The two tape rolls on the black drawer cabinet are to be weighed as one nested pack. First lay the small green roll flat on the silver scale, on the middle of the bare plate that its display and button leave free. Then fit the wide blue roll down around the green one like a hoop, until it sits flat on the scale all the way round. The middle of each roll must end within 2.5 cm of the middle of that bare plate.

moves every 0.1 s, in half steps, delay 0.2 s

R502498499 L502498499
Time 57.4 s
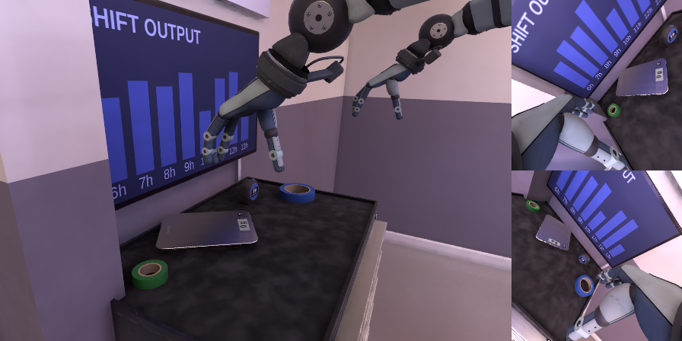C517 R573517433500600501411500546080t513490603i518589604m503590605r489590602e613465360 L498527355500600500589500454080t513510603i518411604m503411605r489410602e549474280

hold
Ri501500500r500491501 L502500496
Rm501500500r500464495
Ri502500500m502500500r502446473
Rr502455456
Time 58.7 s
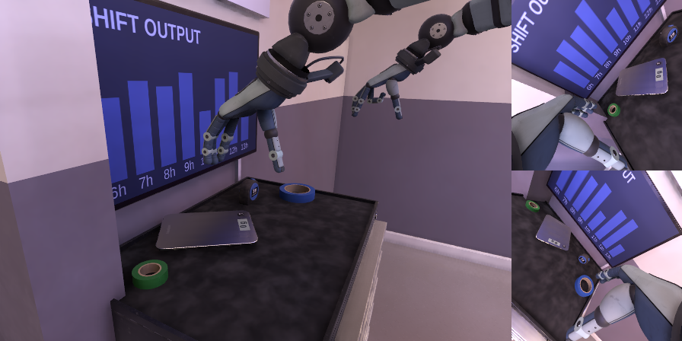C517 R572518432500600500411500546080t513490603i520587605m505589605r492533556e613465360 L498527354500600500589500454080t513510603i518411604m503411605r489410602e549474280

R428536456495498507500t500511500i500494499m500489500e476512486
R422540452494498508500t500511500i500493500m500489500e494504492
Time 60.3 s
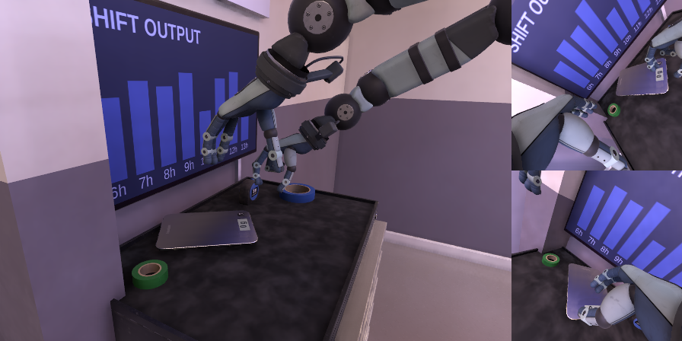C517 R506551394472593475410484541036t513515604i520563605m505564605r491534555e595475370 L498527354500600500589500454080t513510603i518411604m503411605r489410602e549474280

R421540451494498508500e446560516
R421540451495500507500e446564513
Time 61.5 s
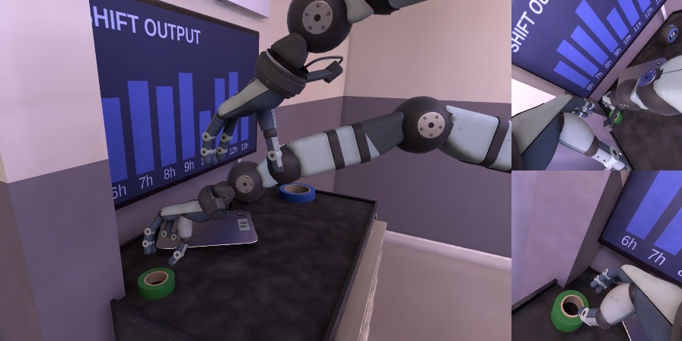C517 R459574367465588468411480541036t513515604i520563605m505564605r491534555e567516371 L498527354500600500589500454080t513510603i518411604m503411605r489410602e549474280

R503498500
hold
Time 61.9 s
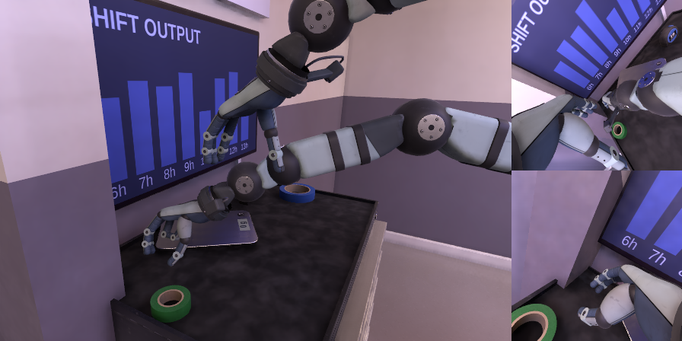C517 R459574367465588468411479541036t513515604i520563605m505564605r491534555e567517371 L498527354500600500589500454080t513510603i518411604m503411605r489410602e549474280

R527496476500492500500
R541492459500482500500e513464513
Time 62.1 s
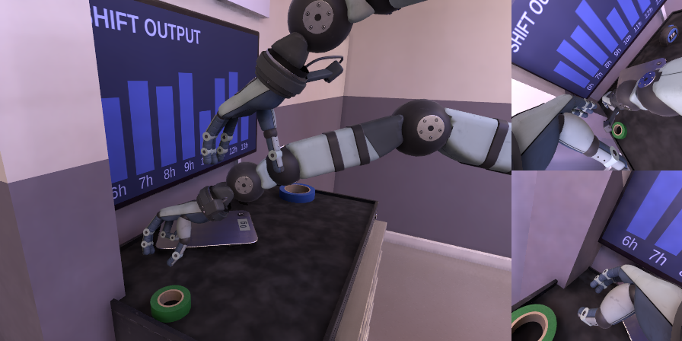C517 R459574367465588468411480540036t513515604i520563605m505564605r491534555e567517371 L498527354500600500589500454080t513510603i518411604m503411605r489410602e549474280

R551494446500472500500
R556498439500468500500
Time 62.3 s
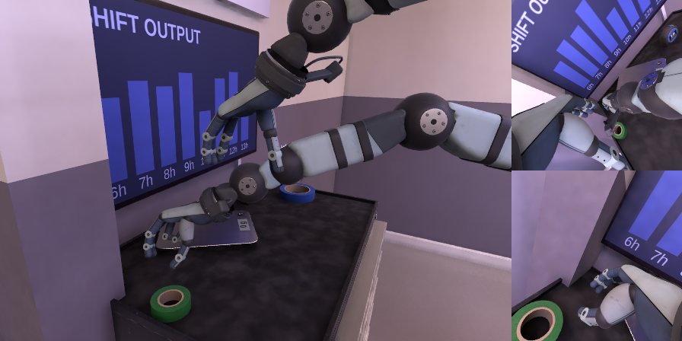C517 R461574365466588467410480538036t513515604i520563605m505564605r491534555e568513371 L498527354500600500589500454080t513510603i518411604m503411605r489410602e549474280

R553510441500470500500e509482514
R534528462498480501500e500508518
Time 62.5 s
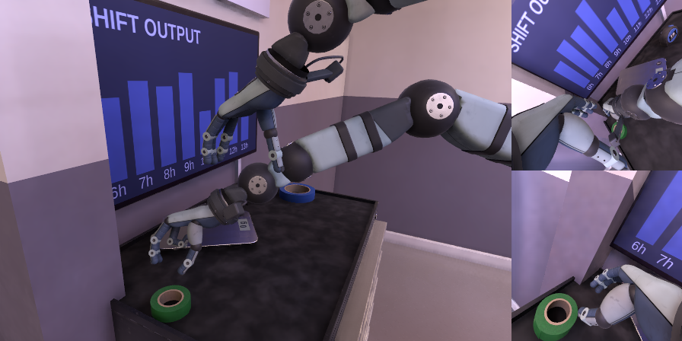C517 R467573359470588465406479529036t513515604i520563605m505564605r491534555e570508372 L498527354500600500589500454080t513510603i518411604m503411605r489410602e549474280

R515540483498490501500e491528515
R505538496
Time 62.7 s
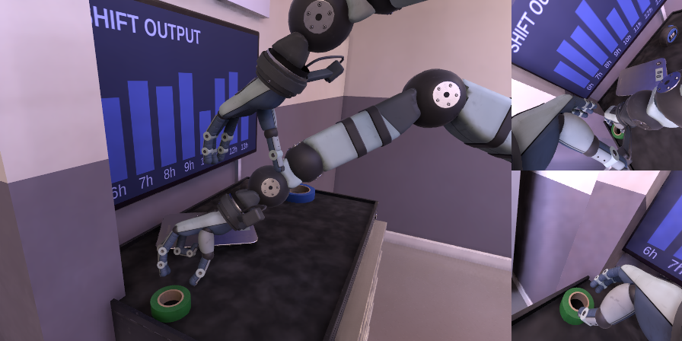C517 R472574352474589462404479518036t513515604i520563605m505564605r491534555e572505373 L498527354500600500589500454080t513510603i518411604m503411605r489410602e549474280

R503526500
R504512499
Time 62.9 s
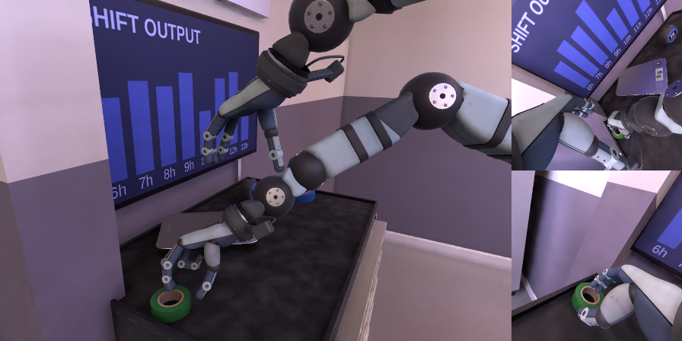C517 R474579350475588460403479514036t513515604i520563605m505564605r491534555e571508375 L498527354500600500589500454080t513510603i518411604m503411605r489410602e549474280

hold
hold
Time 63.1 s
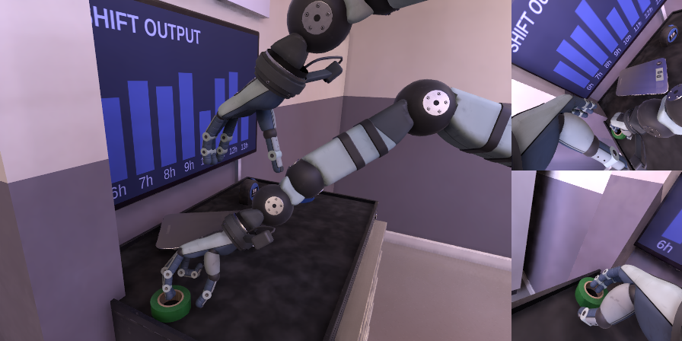C517 R474582350475588460403479513036t513515604i520563605m505564605r491534555e570510375 L497527354500600500589500454080t513510603i518411604m503411605r489410602e549474280

hold
hold
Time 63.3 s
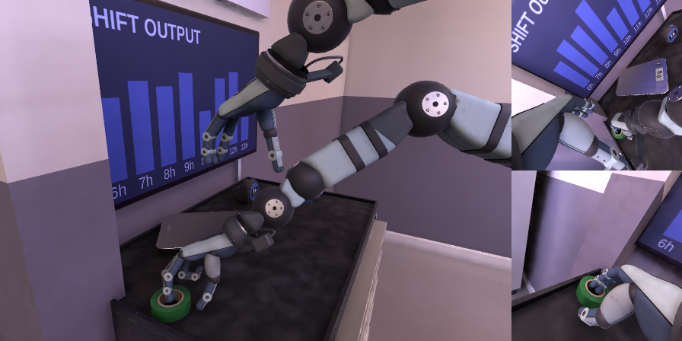C517 R474583350475588460403479513036t513515604i520563605m505564605r491534555e570510375 L498527354500600500589500454080t513510603i518411604m503411605r489410602e549474280

hold
R504498502
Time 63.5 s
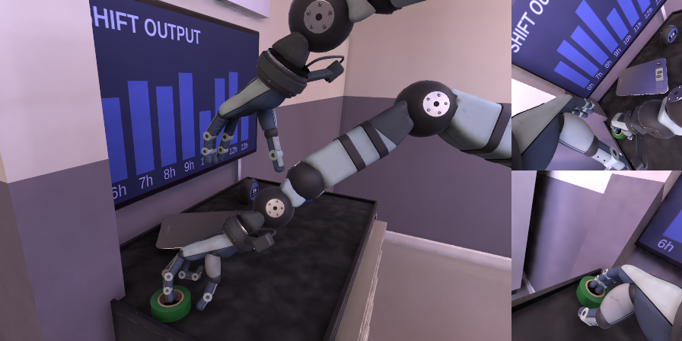C517 R474582350475588460403479513036t513515604i520563605m505564605r491534555e570510375 L498527354500600500589500454080t513510603i518411604m503411605r489410602e549474280

hold
hold
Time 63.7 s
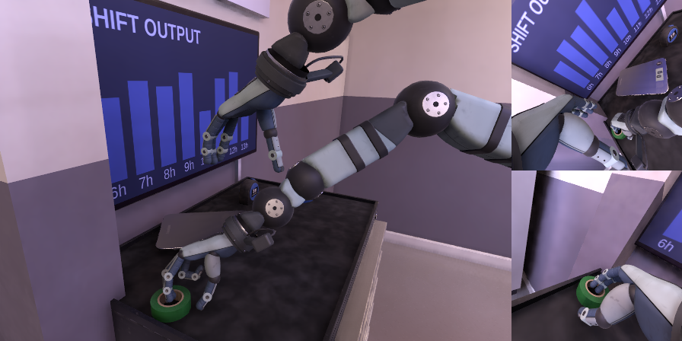C517 R474583350475588460403479513036t513515604i520563605m505564605r491534555e570510375 L498527354500600500589500454080t513510603i518411604m503411605r489410602e549474280

hold
Rt500501500i500498500m500498500
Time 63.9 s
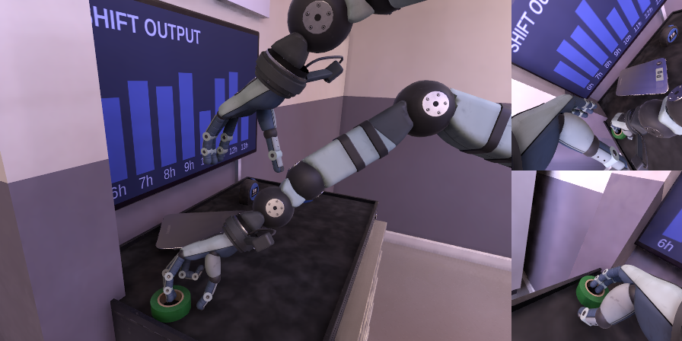C517 R474582350475588460403479513036t513515604i520563605m505564605r491534555e570510375 L498527354500600500589500454080t513510603i518411604m503411605r489410602e549474280

Rt500504500i500495500m500496500
Rm500496500
Rt500504500i500495500m500496500
R504498499t500503500i500496500m500496500
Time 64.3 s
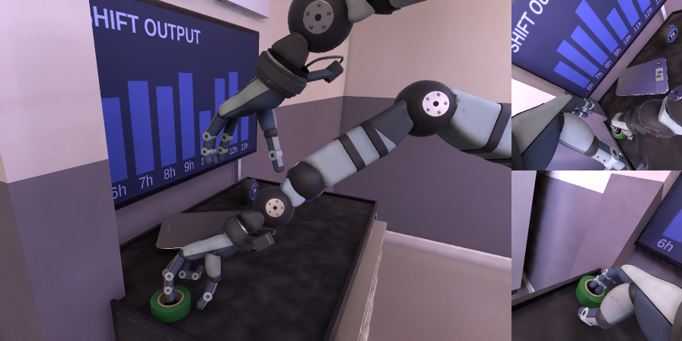C517 R474582350475588460403479513033t513516604i520562605m505562605r491534555e570510375 L498527354500600500589500454080t513510603i518411604m503411605r489410602e549474280

Rt500503500i500496500m500496500
Rt500503500i500495500m500496500
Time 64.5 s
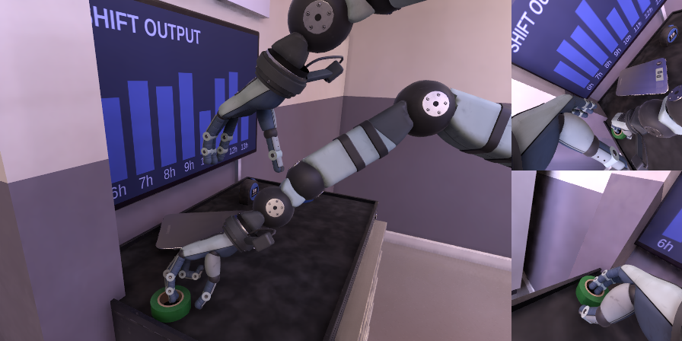C517 R474582350475588460403479513028t513518604i520559605m505560605r491534555e570510375 L498527354500600500589500454080t513510603i518411604m503411605r489410602e549474280

Rt500503500i500495500m500496500
Rt500503500i500495500m500496500
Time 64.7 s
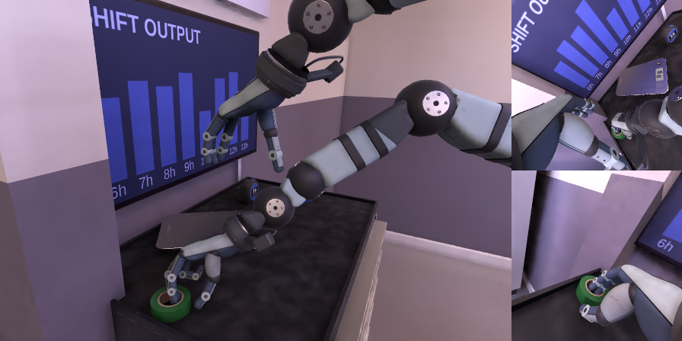C517 R474582350475588460403479513024t513520604i520556605m505557605r491534555e570510375 L498527354500600500589500454080t513510603i518411604m503411605r489410602e549474280

Rt500504500i500495500m500496500
Ri500495500m500496500
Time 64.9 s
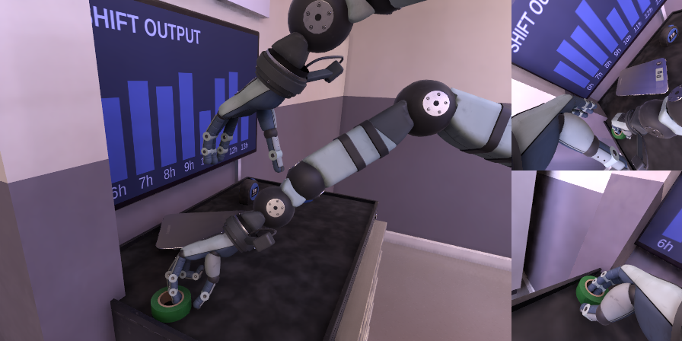C517 R474582350475588460403479514020t513522604i520553605m505555605r491534555e570510375 L498527354500600500589500454080t513510603i518411604m503411605r489410602e549474280

Rt499504500i500495500m500496500
Rt499499500i500499500m500495500
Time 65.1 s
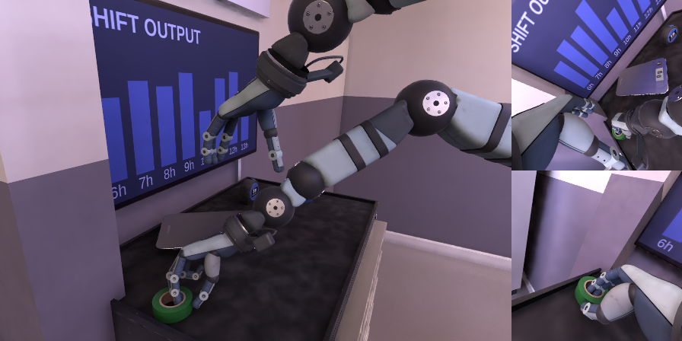C517 R474582350475588460403479513016t513523604i520550605m505552605r491534555e570510375 L498527354500600500589500454080t513510603i518411604m503411605r489410602e549474280

Rt500501500i500498500m500499500
Rt501508498i499496498m500498498r500500499
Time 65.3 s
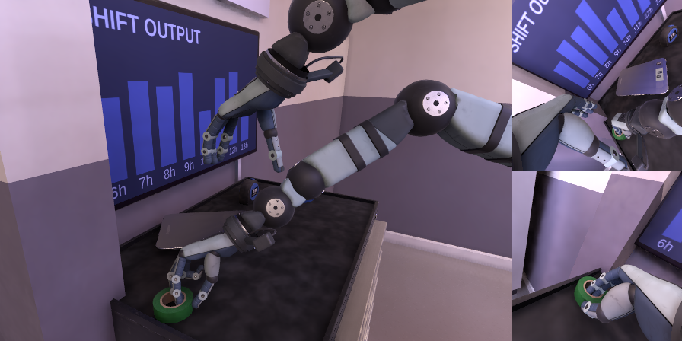C517 R474582350475588460403479513013t513524604i520549606m505551605r491534555e570510375 L498527354500600500589500454080t513510603i518411604m503411605r489410602e549474280

Rt501515495i499493497m500496497r500500497
Rt502518494i498492496m500494496
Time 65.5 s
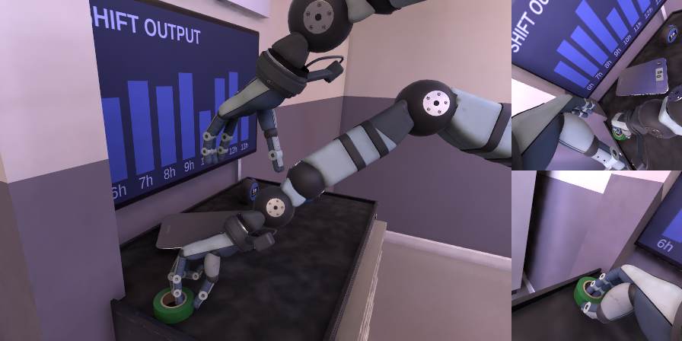C517 R474582350475588460403479513013t513523605i520548606m505549606r491534555e570510375 L498527354500600500589500454080t513510603i518411604m503411605r489410602e549474280

hold
Ri498491497m499493497r500500498
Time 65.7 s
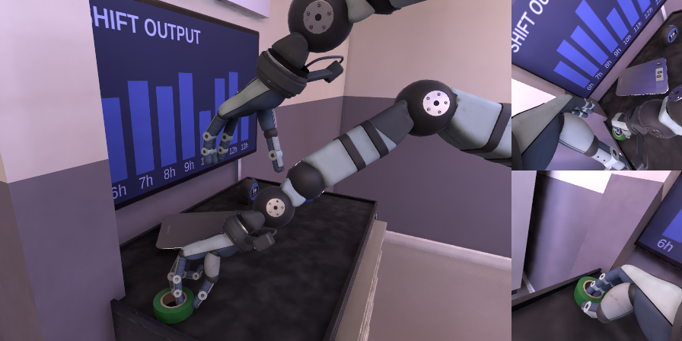C517 R474582350475588460403479513011t513525604i520547605m505550605r491534554e570510375 L498527354500600500589500454080t513510603i518411604m503411605r489410602e549474280

Rr500500498
Rr500500498
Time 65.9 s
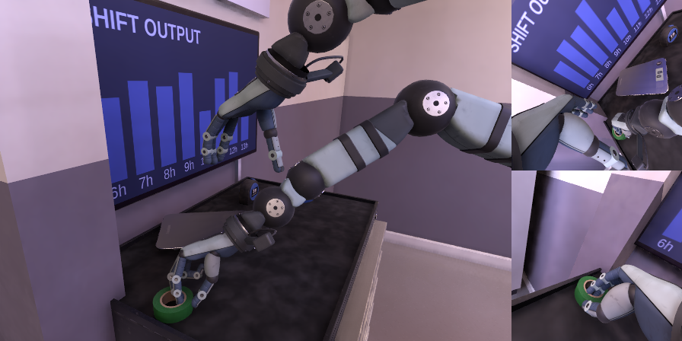C517 R474582350475588460403479513010t513526604i519547605m506549604r491534552e570510375 L498527354500600500589500454080t513510603i518411604m503411605r489410602e549474280

R503494500
R503482500r500501498
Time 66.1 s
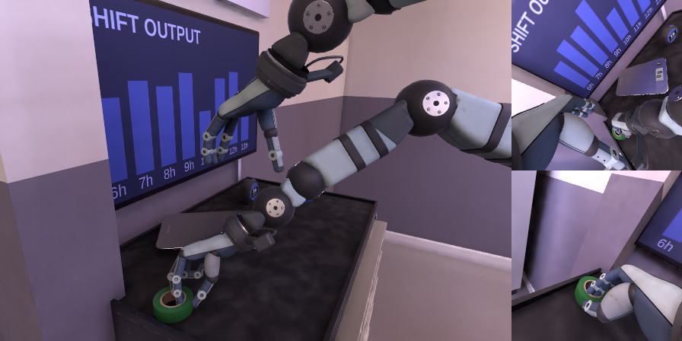C517 R474582350475588460403479513010t513526604i519548605m505549604r491534551e570510375 L498527354500600500589500454080t513510603i518411604m503411605r489410602e549474280

R503464503
R502442519
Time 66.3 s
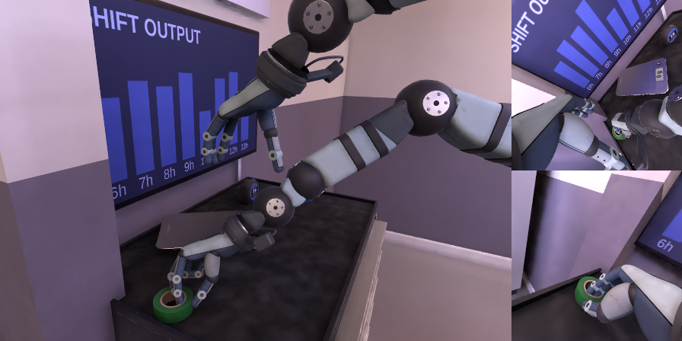C517 R474582350475588460403479513009t513526604i519547605m505549605r491534550e570509375 L498527354500600500589500454080t513510603i518411604m503411605r489410602e549474280

R503434539500502500500r500501498
R504450569500504500500
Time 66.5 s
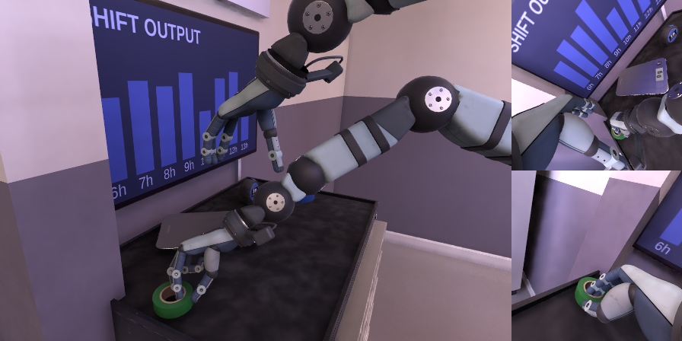C517 R474579350475588460403479514009t513526604i519547605m505549605r491535549e571507375 L498527354500600500589500454080t513510603i518411604m503411605r489410602e549474280

R505476591500506500500
R504490603500508500500
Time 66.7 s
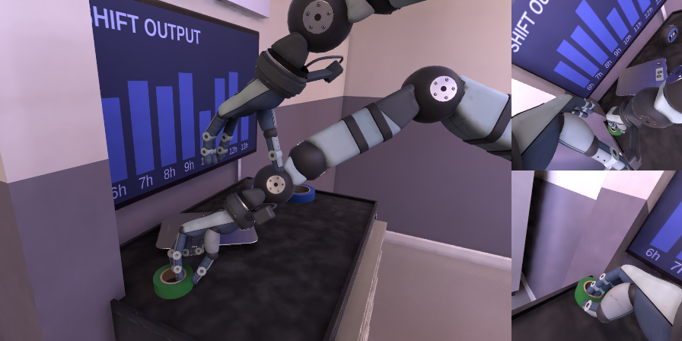C517 R474572354475588460403479514009t513526604i519547605m505549605r491535548e573503377 L498527354500600500589500454080t513510603i518411604m503411605r489410602e549474280

R503498606499508498500
R504498603500508500500
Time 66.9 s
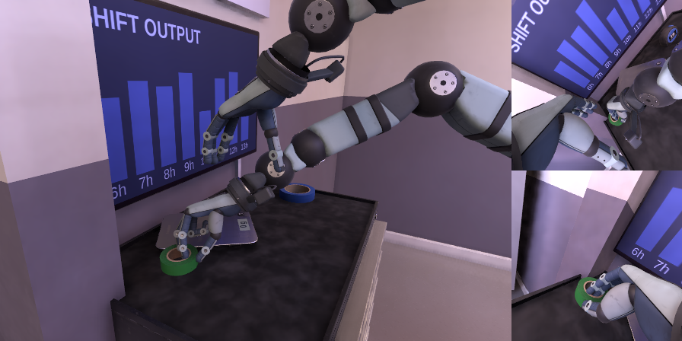C517 R474569364474588461404479516009t513526604i519547605m505549605r491536547e575502382 L498527354500600500589500454080t513510603i518411604m503411605r489410602e549474280

R505498601500508500500
R505498601500508500500
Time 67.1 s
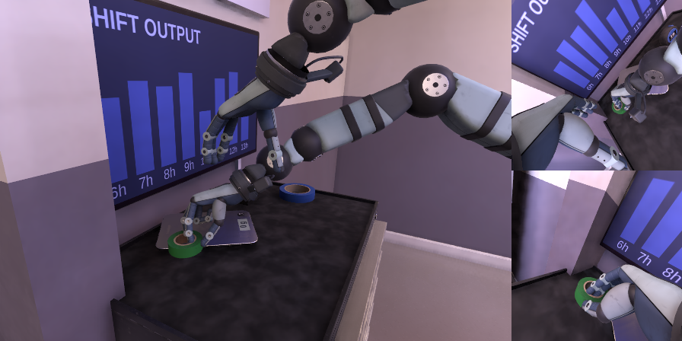C517 R474569375473588461404480519009t513526604i519547605m505549605r491536547e576504387 L498527354500600500589500454080t513510603i518411604m503411605r489410602e549474280

R504502600500506500500
R504506594500504500500
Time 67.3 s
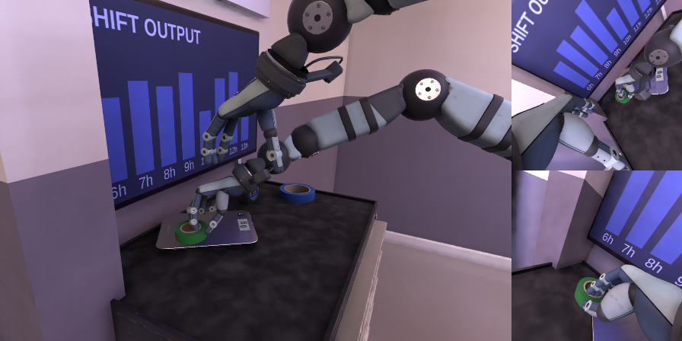C517 R475568386472588462405480522009t513526604i519547605m505549605r491536547e578506392 L498527354500600500589500454080t513510603i518411604m503411605r489410602e549474280

R504514581501504502500
R502522550
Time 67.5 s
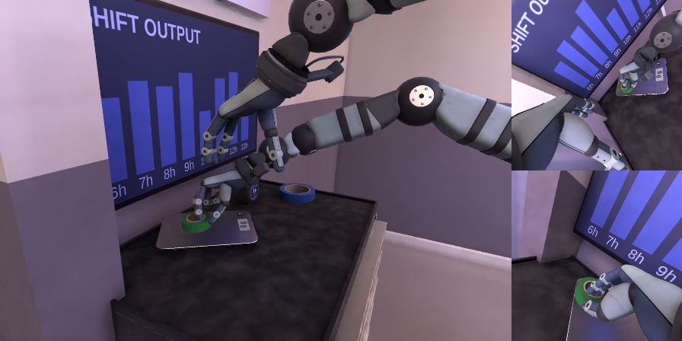C517 R475569398472588462405480525009t513526604i519547605m505549605r491536547e578509396 L498527354500600500589500454080t513510603i518411604m503411605r489410602e549474280

R504524520
R504514502
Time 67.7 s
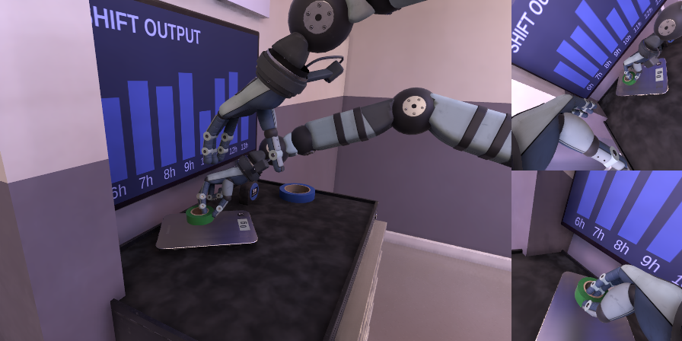C517 R475570407471588463406480526009t513526604i519547605m505549605r491536547e579514400 L498527354500600500589500454080t513510603i518411604m503411605r489410602e549474280

hold
hold
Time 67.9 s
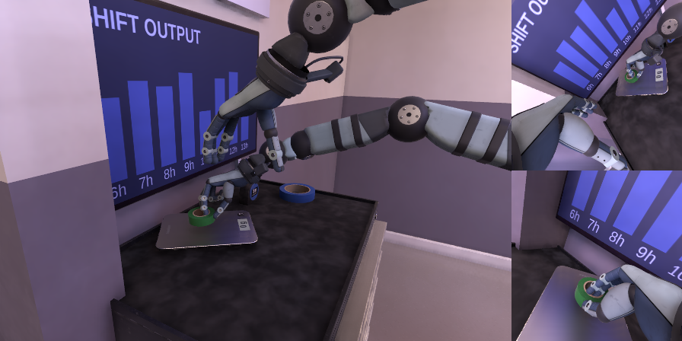C517 R475573410471588463406480526009t513526604i519547605m505549605r491536547e578517401 L498527355500600500589500454080t513510603i518411604m503411605r489410602e549474280

hold
hold
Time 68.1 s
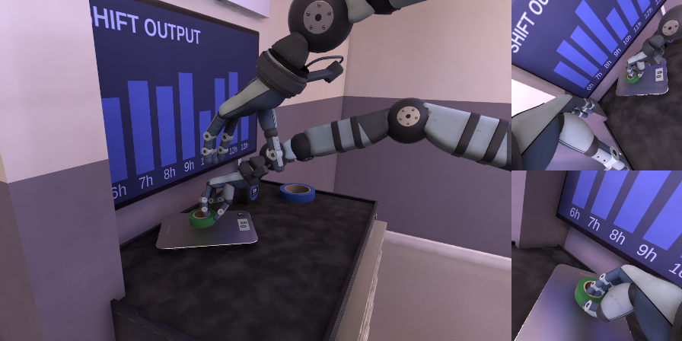C517 R475574410470588463406479526009t513526604i519547605m505549605r491536547e578518402 L498527354500600500589500454080t513510603i518411604m503411605r489410602e549474280

hold
R503498495
hold
R503496495
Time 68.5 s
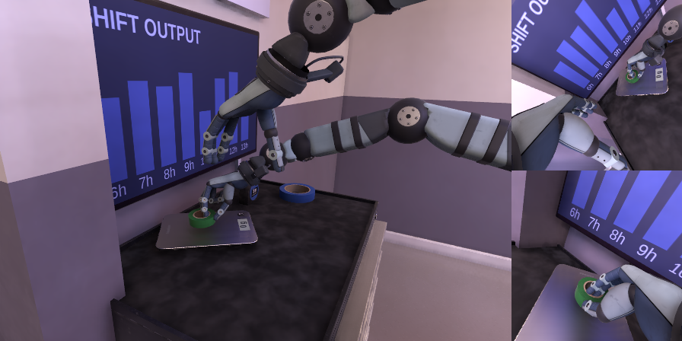C517 R475574410470588463406479526009t513526604i519547605m505549605r491536547e578518401 L498527354500600500589500454080t513510603i518411604m503411605r489410602e549474280

hold
hold
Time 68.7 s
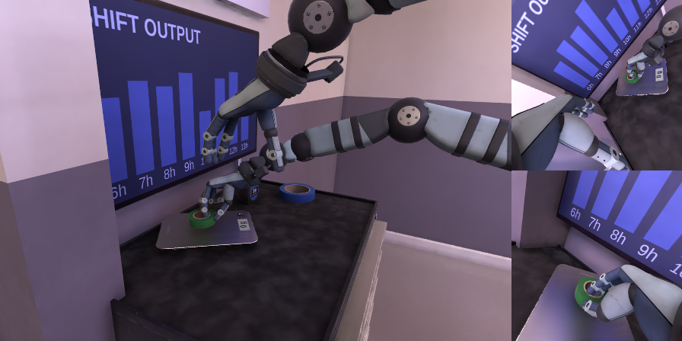C517 R475574410470588463406479526009t513526604i519547605m505549605r491536547e578518401 L498527354500600500589500454080t513510603i518411604m503411605r489410602e549474280

R502500499
R500506497496500501500t501516495
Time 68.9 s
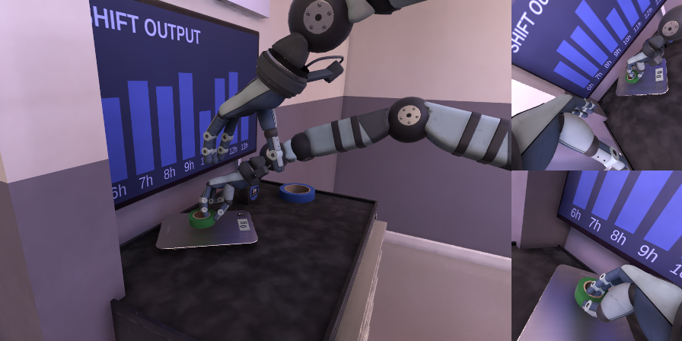C517 R475574410470588463406479526009t513526604i519547605m505549605r491536547e578517401 L498527354500600500589500454080t513510603i518411604m503411605r489410602e549474280

R501514494491500502500
R503518497490500500500
